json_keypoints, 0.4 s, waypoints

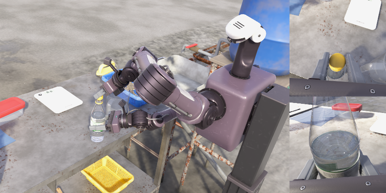R 498 334 84, 76 60 -26, 62 -79 0, 60. L 484 322 237, 64 17 -75, 26 -97 0, 31. Camera -307 1038 873, 53 -68 -51, -74 -66 12
{"right": {"points": [407.0, 262.1, 115.7, 473.1, 365.1, 83.9, 522.7, 302.1, 84.0]}, "left": {"points": [406.5, 301.3, 326.3, 490.3, 297.8, 236.9, 477.2, 346.6, 236.9]}}

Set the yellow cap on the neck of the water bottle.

{"right": {"points": [407.1, 262.1, 115.5, 474.4, 363.8, 84.0, 521.7, 303.7, 84.0]}, "left": {"points": [405.4, 300.4, 320.1, 488.4, 299.2, 230.5, 476.5, 343.3, 230.5]}}
